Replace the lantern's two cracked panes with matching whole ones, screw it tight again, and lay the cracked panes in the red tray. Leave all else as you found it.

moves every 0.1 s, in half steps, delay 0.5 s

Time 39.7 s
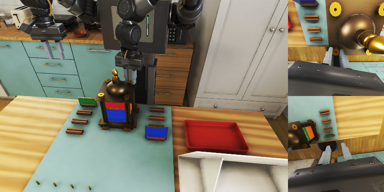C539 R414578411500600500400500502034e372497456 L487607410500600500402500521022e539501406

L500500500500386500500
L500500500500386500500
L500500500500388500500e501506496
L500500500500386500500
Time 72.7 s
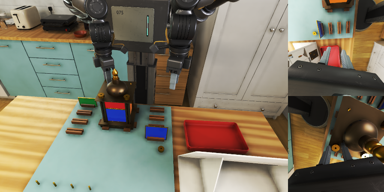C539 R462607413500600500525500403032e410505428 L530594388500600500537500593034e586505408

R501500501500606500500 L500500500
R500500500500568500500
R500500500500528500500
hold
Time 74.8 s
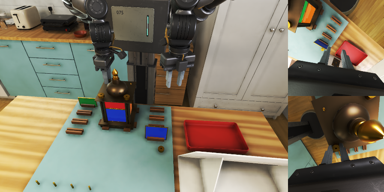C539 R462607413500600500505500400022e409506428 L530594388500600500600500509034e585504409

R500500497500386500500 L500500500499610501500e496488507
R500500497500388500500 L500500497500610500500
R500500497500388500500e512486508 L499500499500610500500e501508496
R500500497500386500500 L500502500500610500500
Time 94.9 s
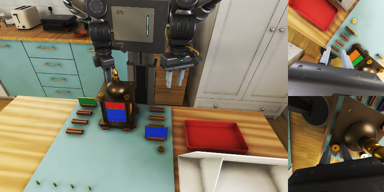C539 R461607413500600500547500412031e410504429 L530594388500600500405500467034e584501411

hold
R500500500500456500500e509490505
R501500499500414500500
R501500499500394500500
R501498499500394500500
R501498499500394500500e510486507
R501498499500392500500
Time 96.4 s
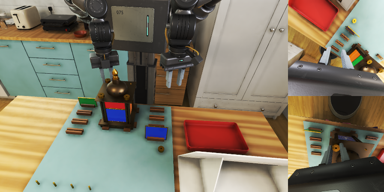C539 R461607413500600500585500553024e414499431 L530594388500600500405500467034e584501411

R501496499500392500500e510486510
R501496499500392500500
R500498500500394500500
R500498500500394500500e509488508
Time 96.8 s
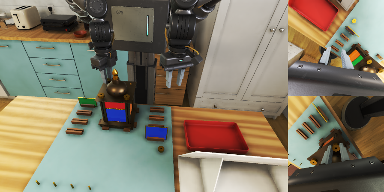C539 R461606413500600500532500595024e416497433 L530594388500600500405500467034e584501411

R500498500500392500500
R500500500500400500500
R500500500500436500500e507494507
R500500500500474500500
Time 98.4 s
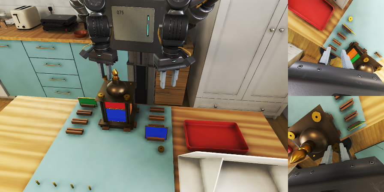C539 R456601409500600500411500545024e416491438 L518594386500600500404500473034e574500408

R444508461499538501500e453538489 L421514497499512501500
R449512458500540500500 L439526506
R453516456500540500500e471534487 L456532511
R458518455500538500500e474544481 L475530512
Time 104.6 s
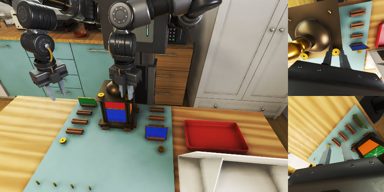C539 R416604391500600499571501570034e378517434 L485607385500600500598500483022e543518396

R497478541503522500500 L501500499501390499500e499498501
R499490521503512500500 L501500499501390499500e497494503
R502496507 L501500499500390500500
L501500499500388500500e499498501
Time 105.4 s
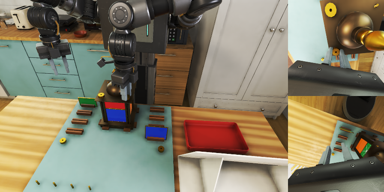C539 R415594410500600500591500542034e369508448 L484607385499600500513500599022e543519395

L503500500500396500514
L501500501500434500510
L501500501500476500500
L500500500500496500500
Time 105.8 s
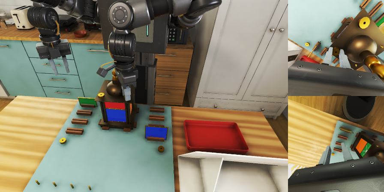C539 R415594410500600500591500542034e369508448 L484607384500600500445500583022e542518396

L500500500500508500500
L500500500500546500500e496486507
L500500500500588500500
L499498501500608500500
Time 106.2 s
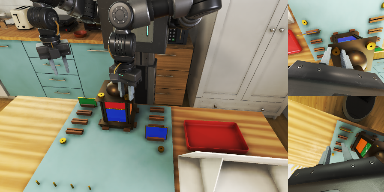C539 R415594410500600500591500542034e369508448 L485607384500600500412500547032e543520395

L499498501500614500500e493478510
L500500500500614500500
L501500501500614500500
L501500501500614500500e493476513
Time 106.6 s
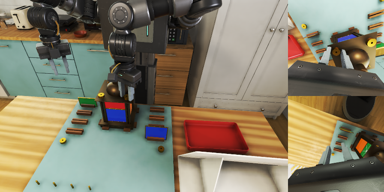C539 R415594410500600500591500542034e369508448 L485607384500600500438500579032e543518396

L500500500500612500500
L500498500500614500500
L500498500500614500500e492478514
L500498500499614501500
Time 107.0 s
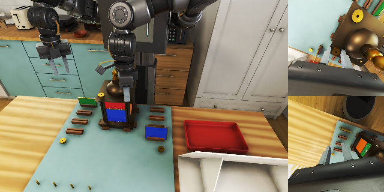C539 R415594410500600500591500542034e369508448 L485607384500600500506500600032e541514398

L500500500499614501500
L500500500500614500500e488478516
L500500500500612500500
L500498500500614500500e496490507
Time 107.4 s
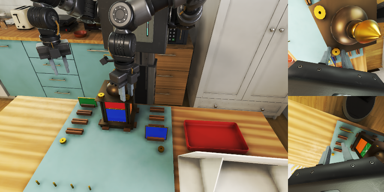C539 R415594410500600500591500542034e369508448 L485607384500600500577500564032e539510400

L500500503500614500500
L500500500500612500500e501500499
L501500499500612500500
L500500500501614501500e503500500
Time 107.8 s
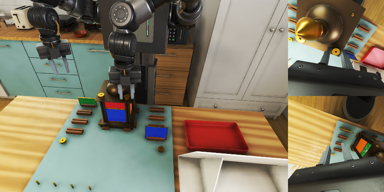C539 R415594410500600500591500542034e369508448 L485607384500600500597500477032e537505404

L500500500500612500500
L500500500500614500500e501502499
L500498500500614500500
L500500500501612501500e506504497
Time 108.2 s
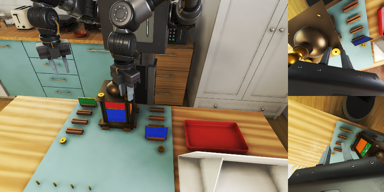C539 R415594410500600500591500542034e369508448 L485607384500600500549500413032e537505404

L500500500500614500500e504502498
L501500501499614501500e504504496
L501498501500614500500
L500500500500614500500
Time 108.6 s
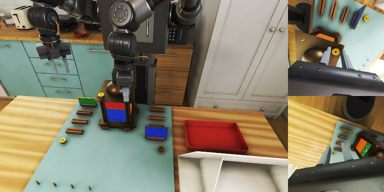C539 R415594410500600500591500542034e369508448 L485607384500600500470500405032e536504404

L500500500500606500500
L499500501500568500500
hold
hold
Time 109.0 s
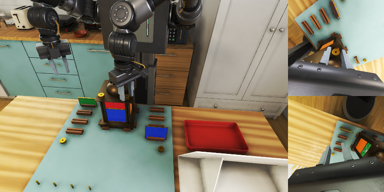C539 R415594410500600500591500542034e369508448 L485607384500600500414500448032e537504404

L503500500500500500483
hold
hold
hold
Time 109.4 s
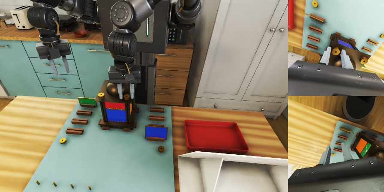C539 R415594410500600500591500542034e369508448 L484607384500600500400500497032e535502406

hold
hold
hold
hold
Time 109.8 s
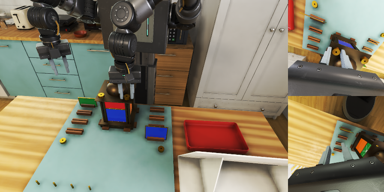C539 R415594410500600500591500542034e369508448 L485607384500600500400500497024e535502406

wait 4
R501500501500544500500 L501498501500454500500
R501500501500590500500 L501498501500410500500
R500500500500608500500e503494503 L501498501500390500500
R501498501500610500500e509482505 L501498501500388500500
R501498501500610500500 L501498501500386500500
R501500501500610500500 L501498501500388500500
R500500500500610500500e499506499 L501498501500388500500
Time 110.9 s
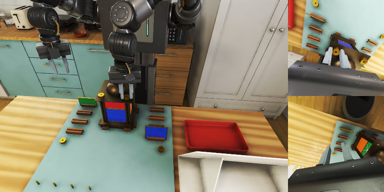C539 R415595410500600500597500522034e369509447 L485607384500600500403500475024e536504405

R501498501500610500500 L500498500500390500500
R501498501500610500500 L500498500501388501500
R501500501500610500500e501500499 L500498500500388500500
R500500500500610500500e509482505 L501498499500388500500
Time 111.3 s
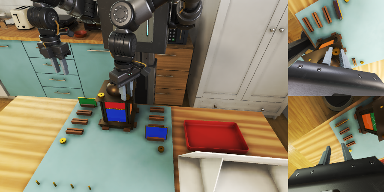C539 R415595410500600500578500438034e369508448 L485607384500600500460500408024e539508401

R500500500500610500500 L501498499500388500500
R501500501500610500500e500500500 L501498499500388500500
R501500501500610500500 L501498499500388500500
R500500500500610500500 L501498499500388500500e504516493
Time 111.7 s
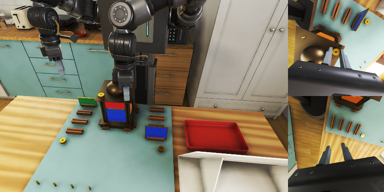C539 R415594410500600500520500402034e369508448 L485607385500600500530500405024e541513398

R501500499500610500500 L501498499500388500500e499498501
R500500500500612500500 L501498499500386500500
R501498501500602500500e499504499 L501498499500388500500e501502499
R503500500500568500500 L501498499500388500500e497494503
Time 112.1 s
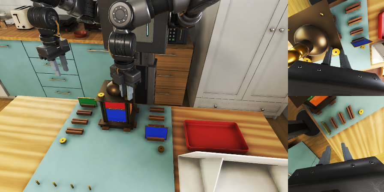C539 R415594410500600500444500417034e369507448 L485607385500600500589500455024e543518396

L503498500499388499500
R500500500 L503498500499388499500e497494503
L503498500501386499500e497494503
L503498500501388499500e499498501
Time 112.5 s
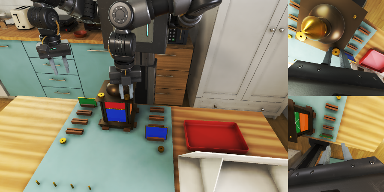C539 R415594410500600500402500482034e369509447 L485607385500600500594500534024e543519395

L503498500500388500500e499496501
L500498500500388500490
L500498500500388500500e500500500
L500498500500388500500e500496503
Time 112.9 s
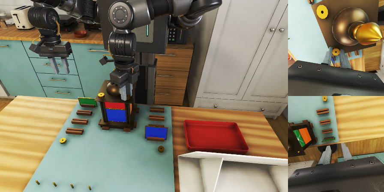C539 R415595410500600500400500502034e369509447 L485607385500600500540500592024e543518396

L501500499500396500514
L501500499500432500510
hold
L500500500500496500500
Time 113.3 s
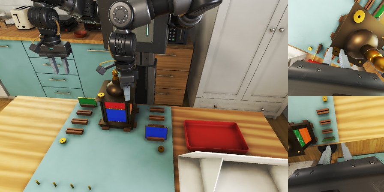C539 R415594410500600500400500502034e369509447 L485607385500600500461500592022e543518396

L499500501500508500500
L499500501500546500500e495486506
L499498501500588500500
L501498501500610500500
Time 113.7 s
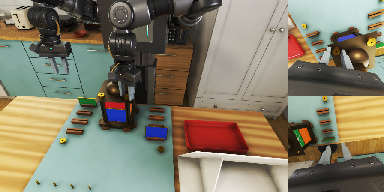C539 R415594410500600500400500502034e369509447 L485607384500600500415500553032e543519395

L501500501500614500500e495478511
L500500500500614500500
L500498500500616500500
L500500500500614500500e493478513
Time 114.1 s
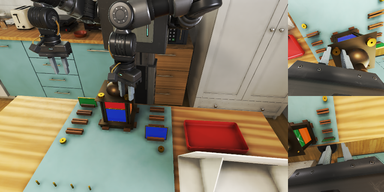C539 R415594410500600500400500502034e369509447 L485607384500600500428500570032e543517396

L500500500500614500500
L500500500500614500500
L500498500499614501500e492478514
L501500501499614501500
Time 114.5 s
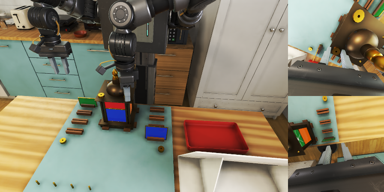C539 R415594410500600500400500502034e369509447 L485607384500600500513500599032e541513398

L501498501500614500500
L500500500500612500500e486478515
L499500499500614500500e490484510
L500500500500614500500
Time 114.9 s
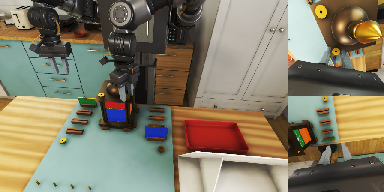C539 R415594410500600500400500502034e369509447 L485607384500600500575500566032e539509401

L500500500500612500500e503502500
L501498501500614500500
L501500501501614501500e501498501
L500498500500614500500e503502497
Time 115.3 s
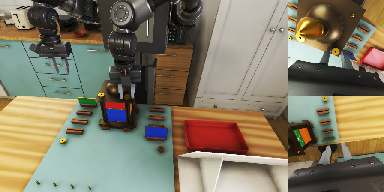C539 R415594410500600500400500502034e369509447 L485607384500600500599500490032e537505404

L500500500500612500500
L500500500500614500500e501502499
L500500500500616500500
L500500500501616501500e503502497
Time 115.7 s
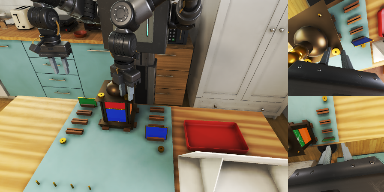C539 R415594410500600500400500502034e369509447 L485607384500600500560500420032e537504405

L500500500500614500500
L500500500500612500500e503504497
L500498500500612500500
L500500500501614501500
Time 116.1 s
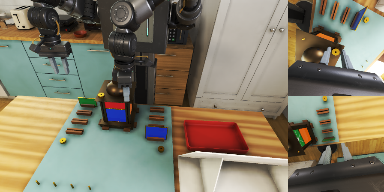C539 R415594410500600500400500502034e369509447 L485607385500600500483500402032e537504404

L501500501500606500500
L501500501500566500500
L500498500500526500500
hold
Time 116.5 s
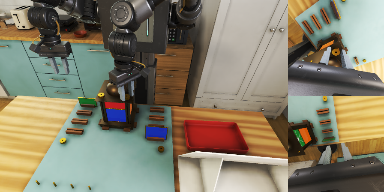C539 R415595410500600500400500502034e369509447 L485607384500600500411500455032e537504404

L500500500500500500483
hold
hold
hold
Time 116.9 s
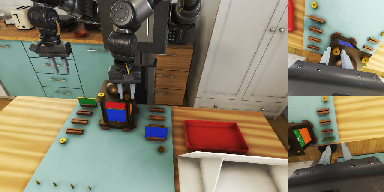C539 R415594410500600500400500502034e369509447 L485606384500600500400500504032e535502406

hold
hold
L501500501500454500490
L501500501500408500500
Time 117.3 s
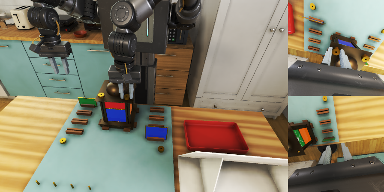C539 R415594410500600500400500502034e369509447 L485607384500600500400500504023e535502406

L503500500500388500500
L503500500500388500500
L503500500500388500500
L503500500500384500500e511516488
L503500500500386500500
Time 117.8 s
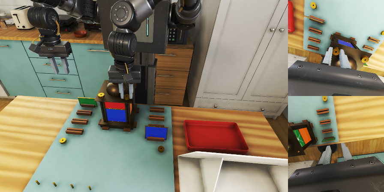C539 R415594410500600500400500502034e369509447 L485607384500600500402500483023e536504405

L503500500500388500500
L503500500500386500500
L503500500500386500500
L501500499500386500500
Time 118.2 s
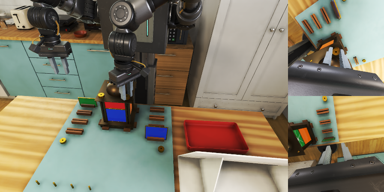C539 R415594410500600500400500502034e369509447 L485607385500600500446500416022e539508402

L501500499500386500500e504518490
L501500499500386500500
L503500500500386500500
L503500500500386500500
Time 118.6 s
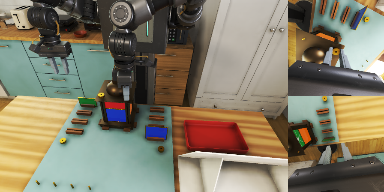C539 R415594410500600500400500502034e369509447 L485607385500600500534500406022e541512399

L503500500500388500500e500506497
L503500500500386500500e499496501
L503500500500386500500
L503500500500386500500e499498501
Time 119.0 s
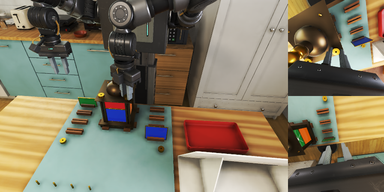C539 R415594410500600500400500502034e369509447 L485606385500600500588500452022e543517396

L503500500501386501500
L503500500501386501500e499498501
L503500500501386499500e497494503
L503500500501388499500
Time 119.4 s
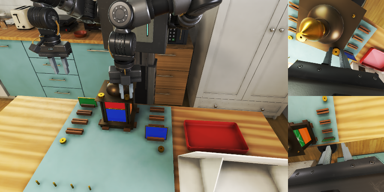C539 R415594410500600500400500502034e369509447 L485606385500600499595500531022e543518396

L503500500501386499500e497496503
L503500500501386499500
L503500500500386500500e499502499
L503500500500386500500e499496501
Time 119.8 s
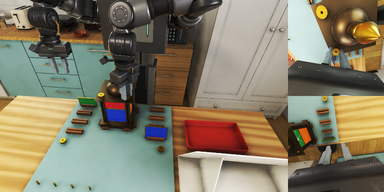C539 R415594410500600500400500502034e369509447 L485606385499600500532500595022e543518396

L503500500500396500514
L503500500500432500510
hold
hold
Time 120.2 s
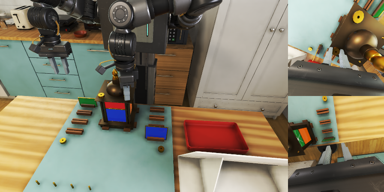C539 R415594410500600500400500502034e369509447 L485606385500600500461500592022e543518396

L499500501500508500500
L499500501500546500500e493486507
L499498501500588500500
L500498500500610500500
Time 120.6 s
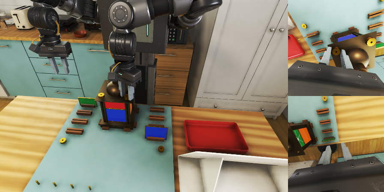C539 R415594410500600500400500502034e369509447 L485606384500600500415500553036e543519395

L500500500500612500500e492478512
L500500500500612500500
L500500500500612500500
L500500500500612500500
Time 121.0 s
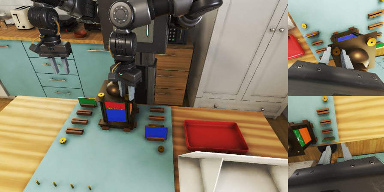C539 R415594410500600500400500502034e369509447 L485607384500600500429500570032e543517396

L500500500500616500500e489476514
L501500501500616500500
L501498501499612501500
L500498500499612501500e491476516
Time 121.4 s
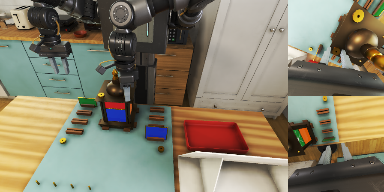C539 R415594410500600500400500502034e369509447 L485606384500600500502500600032e541513399

L500500500500612500500
L500500500500614500500
L500500500500614500500e497492506
L500498500500614500500
